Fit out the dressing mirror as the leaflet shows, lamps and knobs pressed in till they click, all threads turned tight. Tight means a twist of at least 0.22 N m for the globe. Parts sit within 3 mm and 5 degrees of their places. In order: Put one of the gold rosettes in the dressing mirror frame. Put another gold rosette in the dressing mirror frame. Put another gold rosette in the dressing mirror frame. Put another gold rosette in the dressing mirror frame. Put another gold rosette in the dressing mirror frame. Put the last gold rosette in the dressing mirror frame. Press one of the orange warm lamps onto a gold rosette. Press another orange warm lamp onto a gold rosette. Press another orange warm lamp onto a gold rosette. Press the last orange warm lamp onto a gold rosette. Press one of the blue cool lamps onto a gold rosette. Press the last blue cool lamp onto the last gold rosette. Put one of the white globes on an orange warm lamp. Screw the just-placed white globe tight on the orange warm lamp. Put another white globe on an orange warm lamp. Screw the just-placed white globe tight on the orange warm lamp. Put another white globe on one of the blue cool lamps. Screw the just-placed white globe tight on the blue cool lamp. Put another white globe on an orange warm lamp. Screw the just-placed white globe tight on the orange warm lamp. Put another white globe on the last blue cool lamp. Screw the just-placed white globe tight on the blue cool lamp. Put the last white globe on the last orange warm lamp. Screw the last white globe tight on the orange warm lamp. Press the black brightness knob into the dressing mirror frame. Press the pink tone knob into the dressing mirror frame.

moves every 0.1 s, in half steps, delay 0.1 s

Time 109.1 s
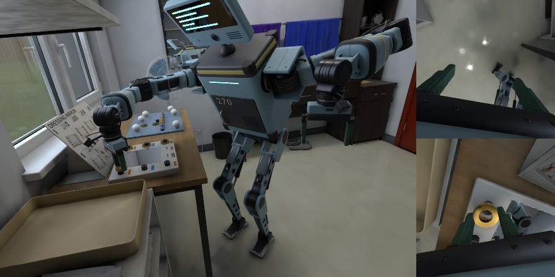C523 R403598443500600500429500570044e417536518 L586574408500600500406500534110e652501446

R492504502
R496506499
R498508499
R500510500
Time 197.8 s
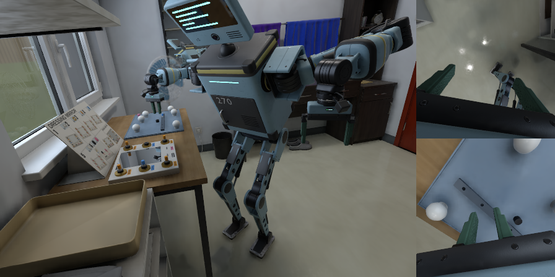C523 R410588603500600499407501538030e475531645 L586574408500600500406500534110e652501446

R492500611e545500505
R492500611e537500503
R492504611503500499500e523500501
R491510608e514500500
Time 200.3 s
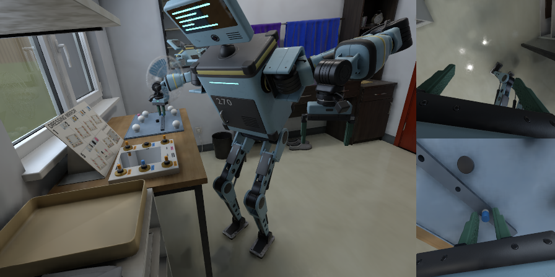C523 R406607647500600500408500539013e482537645 L586574408500600500406500534110e652501446

hold
hold
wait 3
R499480497
R500458493
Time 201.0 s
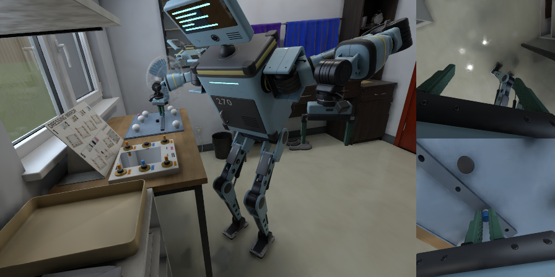C523 R406607647500600500408500539012e482537645 L586574408500600500406500534110e652501447

R499444473e509484501
R502442448e504488501
R502452423500498500500e500488500
R501466403e490488500
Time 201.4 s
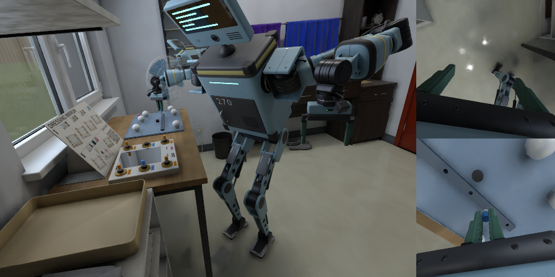C523 R407595639500600500408500539012e483534645 L586574408500600500406500534110e652501447

R501480393e481494499
R501490393e472498498
R503496393e463498497
R503498390e459502496
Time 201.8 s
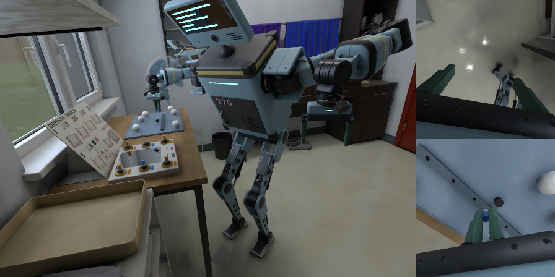C523 R407590614500600501407500538012e477532645 L586573408500600500406500534110e652501447

R502502392499498502500e450502492
R502502392e442504489
R502500392e433498485
R502504392498498499500e423502478
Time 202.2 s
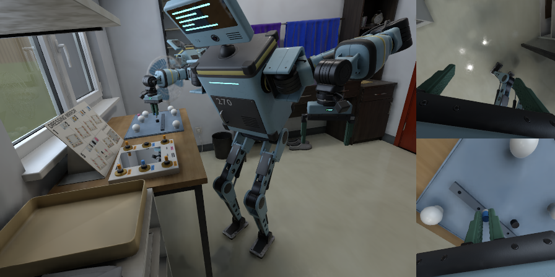C523 R408590593500600501407499537012e469532643 L586574408500600500406500534110e652501447

R502502392e417502472
R502502392e411500463
R503502390497500501500e412498459
R503502390e408498446
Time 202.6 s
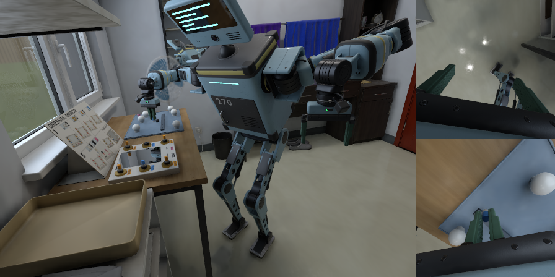C523 R409591570500600501407500536012e451532637 L586574408500600500406500534110e652502447

R502502392
R502502392498498499500
R503500390
R505502391
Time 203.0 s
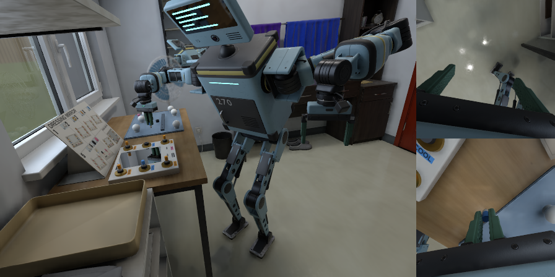C523 R410591547500600500407500536012e431532623 L586574408500600500406500534110e652502447

R503504393
R502504392
R503506397497498501500e446496402
R504510403e455490406
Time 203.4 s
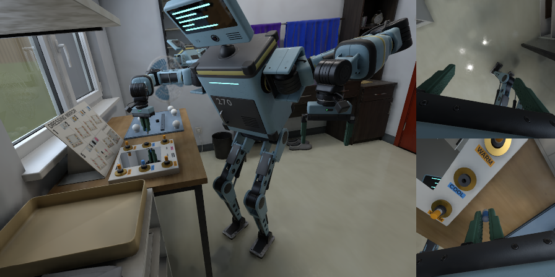C523 R411591524500600501407500535012e415532603 L586574408500600500406500534110e652502447

R502514426e470496424
R501514452500500500500
R500508476
hold
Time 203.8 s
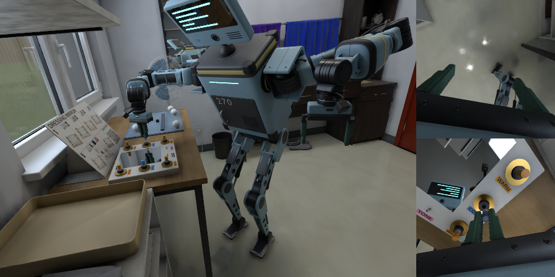C523 R411594510500600500406500535012e408531586 L586574408500600500406500534110e652501446

hold
R501500503
hold
hold
R500502500
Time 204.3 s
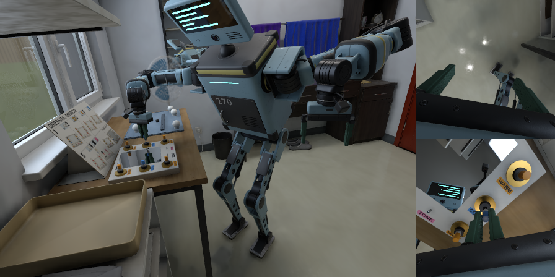C523 R411594509500600500406500535012e408531586 L586574408500600500406500534110e652501446

R502506501
R502510501
R502510501
R500510500
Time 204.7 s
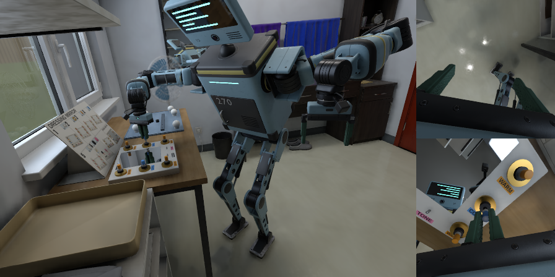C523 R411595510500600500406500535012e408532586 L586574408500600500406500534110e652501446

R500510500
R500510500
R502512501
R502516501
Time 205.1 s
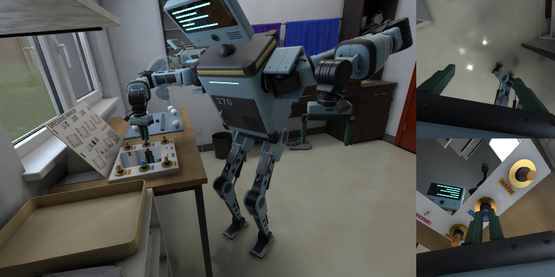C523 R411598509500600500406500535012e408532585 L586574408500600500406500534110e652501446

R501514503
R501514503
R501518503
R501522503
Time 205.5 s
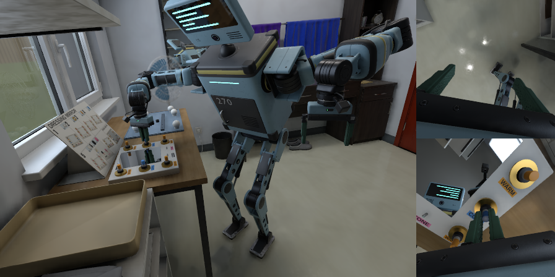C523 R411598509499600500406500535012e408533585 L586574408500600500406500534110e652501446

R502528504
R499502502
hold
hold
hold
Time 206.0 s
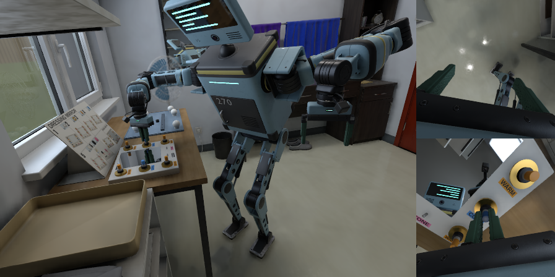C523 R411598509500600500406500535012e408533585 L586574408500600500406500534110e652501446

hold
hold
R501498503
R501496503
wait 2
R500500500
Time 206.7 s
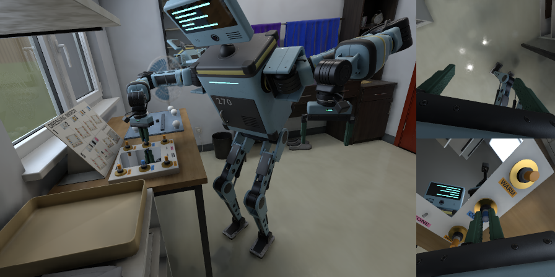C523 R411598509500600500406500535012e408533585 L586574408500600500406500534110e652501446

hold
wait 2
R501498503500500500518
R501496503
R501496503
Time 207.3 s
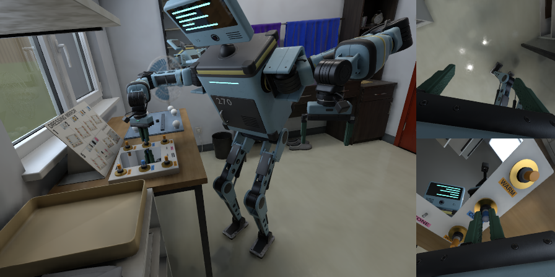C523 R411598509500600501406500535021e408533585 L586574408500600500406500534110e652501446

hold
R500498500
hold
R500494500
